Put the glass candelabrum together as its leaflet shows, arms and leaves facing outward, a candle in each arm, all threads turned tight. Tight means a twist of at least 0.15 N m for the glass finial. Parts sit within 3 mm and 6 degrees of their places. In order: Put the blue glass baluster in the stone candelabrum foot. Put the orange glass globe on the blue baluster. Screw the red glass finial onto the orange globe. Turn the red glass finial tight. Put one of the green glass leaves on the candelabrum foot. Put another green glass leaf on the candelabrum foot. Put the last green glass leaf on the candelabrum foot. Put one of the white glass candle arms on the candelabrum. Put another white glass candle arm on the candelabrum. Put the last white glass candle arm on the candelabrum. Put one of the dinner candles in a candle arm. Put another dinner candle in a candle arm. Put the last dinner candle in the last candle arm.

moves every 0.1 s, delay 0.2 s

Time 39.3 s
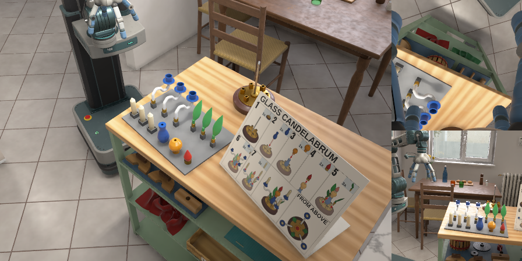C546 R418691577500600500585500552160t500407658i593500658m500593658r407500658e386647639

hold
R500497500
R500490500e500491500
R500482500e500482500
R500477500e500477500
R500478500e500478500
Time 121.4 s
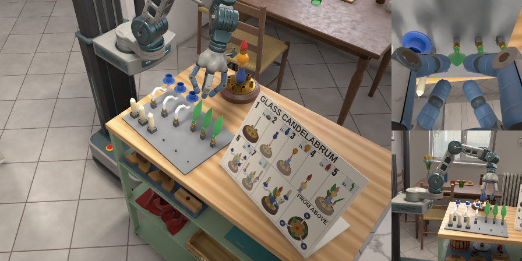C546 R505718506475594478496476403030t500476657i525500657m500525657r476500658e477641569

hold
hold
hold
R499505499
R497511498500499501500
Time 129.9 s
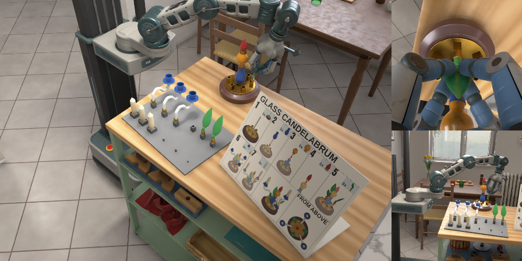C546 R559726551472596510413479455015t500483657i518500657m500517657r483500658e510667570

Rt500495500i504500500m500504500r495500499
Rt500499500m500500501r499500500
hold
hold
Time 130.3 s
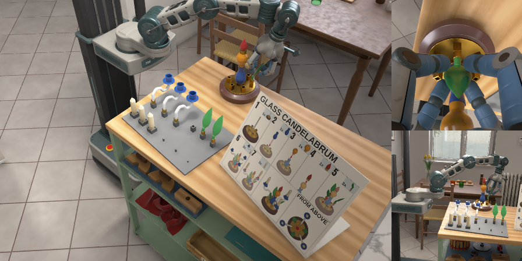C546 R559726551472596510413479455031t500475657i525500657m500525657r475500657e510667570

R502493499499500498500
R506484497499500495500
R510471495498499492500
R511462492498498489500
R501461481497492487500
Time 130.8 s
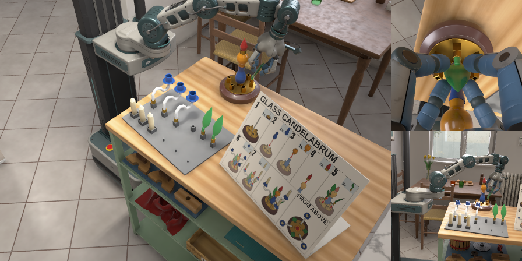C546 R561723550475597509412482455030t500475657i525500657m500524658r476500658e510665571

R488465469497485486500
R475475461497478488500
R469485460497475491500
R464494461498474496500e459486478
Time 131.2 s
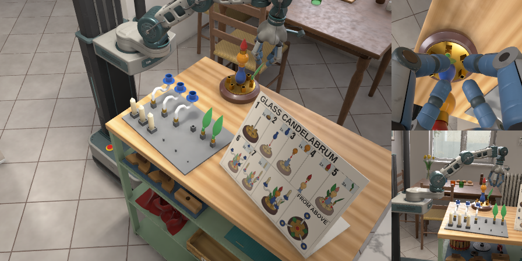C546 R562708542492600503416495446030t500475657i525500657m500524658r476500658e502657569

R460499462499473500500e465496473
R458504464500474502500e468503470
R457507466500476503500e470507470
R457509467498479505500e475514470
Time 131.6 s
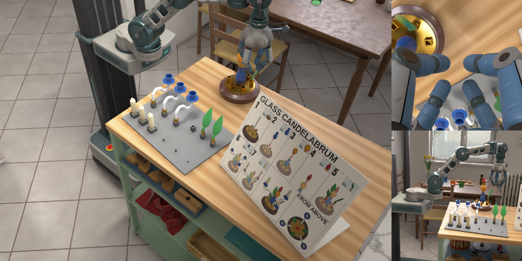C546 R547704526500600498443499418030t500475657i525500657m500524658r476500658e485651560

R458512467496481507500
R462517466493482511500
R465520466491483515500
R470524469491487516500
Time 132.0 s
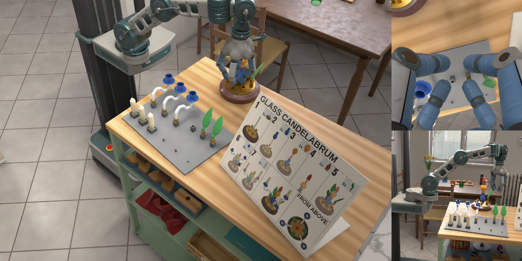C546 R527708509492599492476490403030t500475657i525500657m500524658r476500658e473661544

R475525474492491514500
R483522482495495509500
R491517491
R497509497
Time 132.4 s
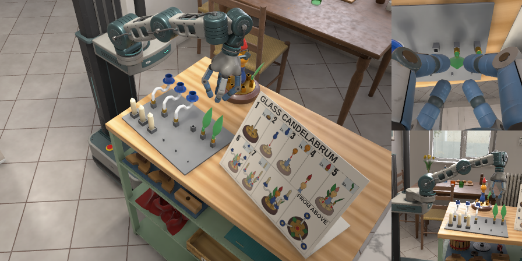C546 R515717497476594477497476403030t500475657i525500657m500524658r476500658e475674538

hold
R500500500
hold
hold
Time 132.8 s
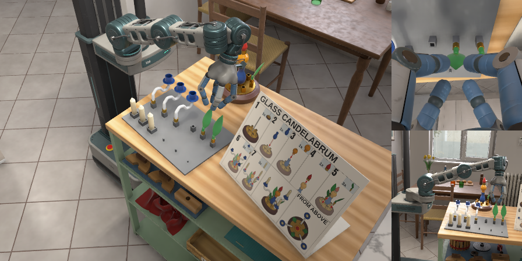C546 R513721495474594477498475403030t500475657i525500657m500524658r476500658e474676537

hold
R498505499
R496511498
R494516496
R493519495
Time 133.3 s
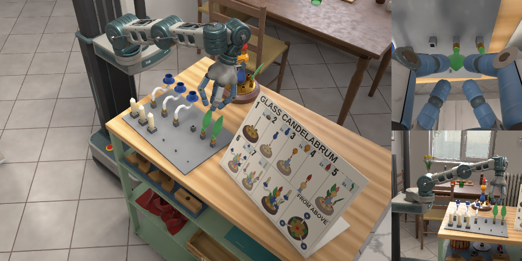C546 R513722495474594477498475403030t500475657i525500657m500524658r476500658e474676537

R493521493
R493520493
R494516495
R495511497
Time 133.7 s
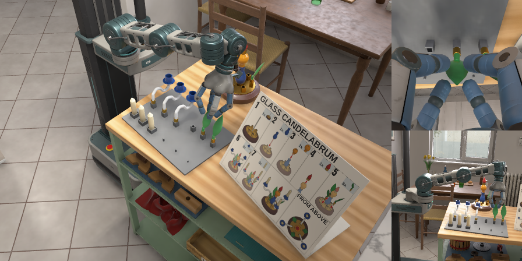C546 R510730493474594477497475403030t500475657i525500657m500524658r476500658e472682535

R497506498
hold
hold
R500500500t500505500i496500500m500494500r506500500
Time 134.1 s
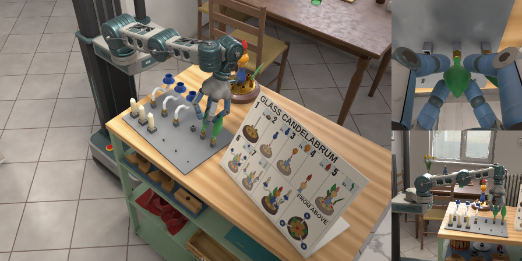C546 R508734491474594477498475403030t500475657i525500657m500524658r476500658e471687533

hold
Rt500505500i496500500r506500500
Rt500505500i496500500m500494499r506500499
Rt500505500i496500500m500494499r506500499
Rt500505500i496500500m500495500r506500500
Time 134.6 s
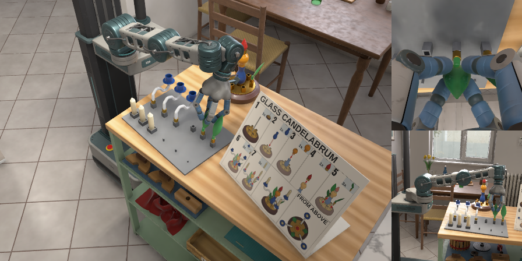C546 R508734491474594477498475403020t500480657i521500657m500519658r481500658e471687533

Rt500501500i496500500m500501500r501500500
Ri495500501m500501500r499500500
Rt500504499i497500499m500495498r505500498
Rt500507497i494500496m500489495r510500495
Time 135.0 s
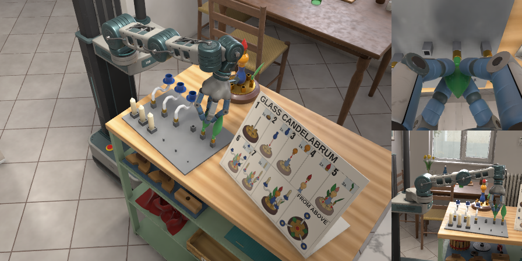C546 R508734491474594477498475403014t500483658i518500658m500517658r484500658e471687533

Rt500508497i493500495m500488495r512500495
Rt500506497i493500496m500491496r509500496
Ri494500497
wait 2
R501492500
R501484501
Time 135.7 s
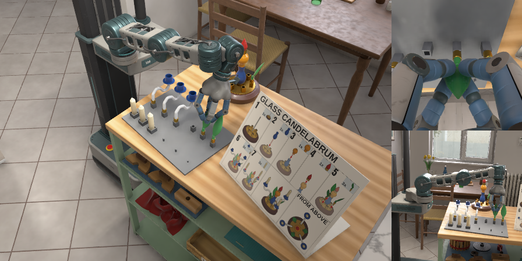C546 R508734491474594477498475403011t500485658i516500657m500515657r485500658e471687533

R501475503501499500500
R502470505502499500500
R503469511504498499500t500506497i492500496m499490495r510500495
R504470519507496499500m499490495
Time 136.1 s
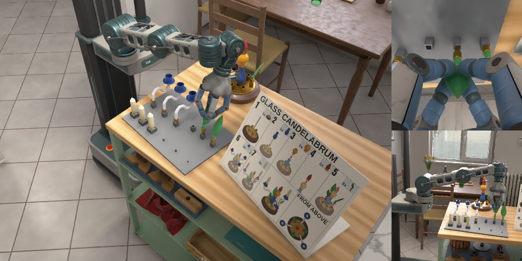C546 R508728492474594477498476403011t500485658i516500657m500515657r485500658e471682534

R505470529511494498500m499490495
R508469537514493497500m499490495
R508471542515491495500
R508473544513490493500
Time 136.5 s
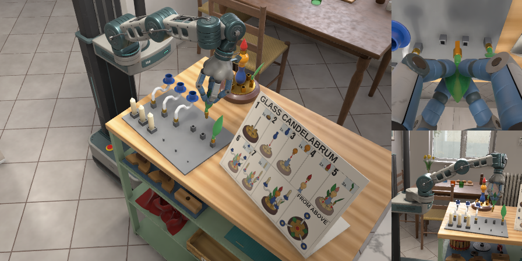C546 R510716500477596485503486401011t500485657i516500657m500515657r485500658e470667539

R506478540510492491500
R505483536508493491500
R505486532506493491500
R506488531504493490500e500475545
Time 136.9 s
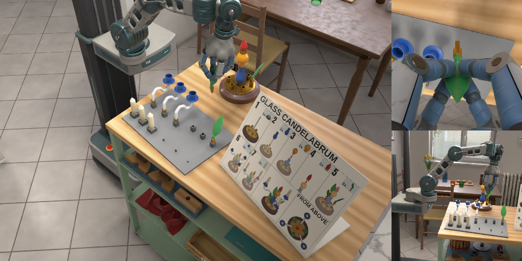C546 R514704520489599502517504401011t500485657i516500657m500515657r485500658e462644555

R505490532502493490500e507484540
R505490532502493491500m499490496e506492529
R505492538502492491500m499490496e494492531
R507493546501490491500m499490496
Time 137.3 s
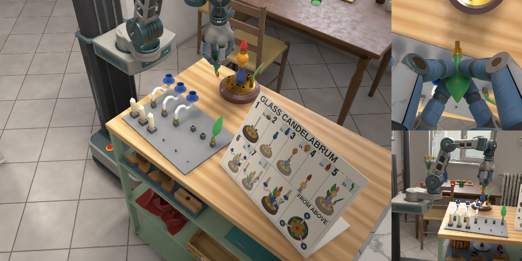C546 R517699531501600506527506404011t500485657i516500657m500515657r485500658e462637569

R509497552498488493500i494500497m499491495
R511502553495487496500i493500497m499490495
R514509550491486499500m498490495e488501551
R517513546489485502500m498490495e498503550
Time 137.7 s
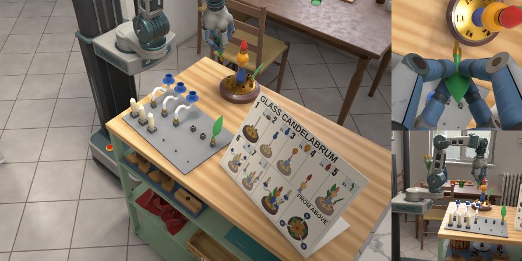C546 R520696550513599507541501409011t500485657i516500657m500515658r485500658e457634585

R522519537486483504500m498491495e510501537
R528525525483481506500m498490495
R530529512481480507500m498490495
R531531504481481508500m498490495
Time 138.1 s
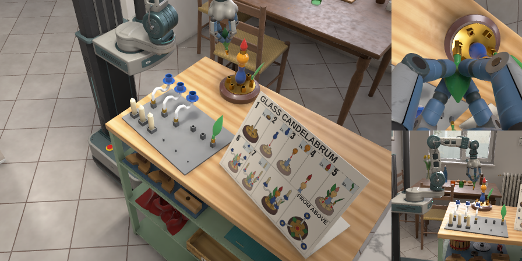C546 R528702569512599495560489421011t500485657i516500657m500515658r485500658e455635604

R525528501485485506500m498490495r511500494
R515522500492492504500m498490495
R505513499497497501500m498490495
R502506499m498490495r510500495
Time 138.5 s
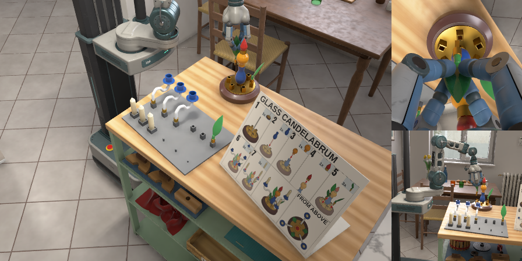C546 R539714571506596474580480444011t500485657i516500657m500515658r485500658e469634607

Rt500505498i495500497m498492496r509500496
Rt500504498i496500498m498493497r507500497
Rm498493496
R500500499m498493497r509500496
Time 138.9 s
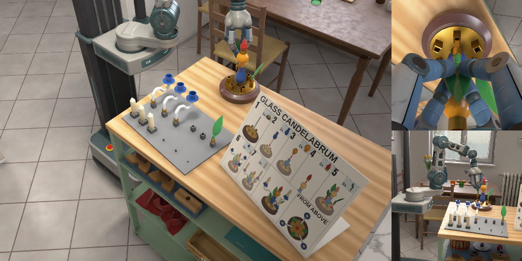C546 R541717571506596472582479446011t500485657i516500657m500515658r485500658e472634607

R500502497m498493496
R501504496499501500500m498493497
R500506497m498493496
R500506500m498493496
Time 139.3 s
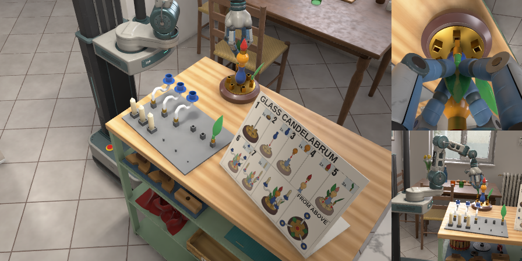C546 R541718571506596472582479446011t500485657i517500657m500515658r485500658e472634607

R500506501m498493496
R500507502m498493497
R499508504m498493497
R499509505m498493497
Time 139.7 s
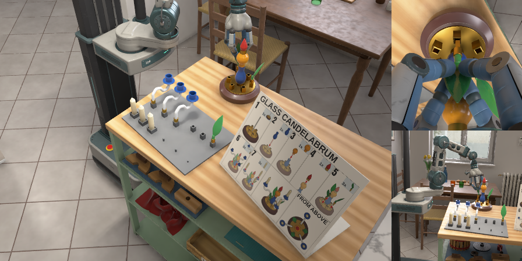C546 R541720570505595471581479446011t500485657i517500657m500515657r485500658e473634607

R499510505m498493497
R499511503501500500500m498493497
R500507501m498493497r508500496
Rm498493497
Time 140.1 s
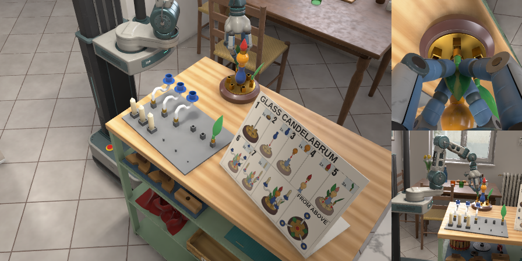C546 R540724572505595471581479446011t500485657i517500657m500515657r486500658e474634607

Rm498493497
Ri494500497m498492496r509500495
R499501500t500506498i493500497m498491496r510500495
Rt500506497m498491495
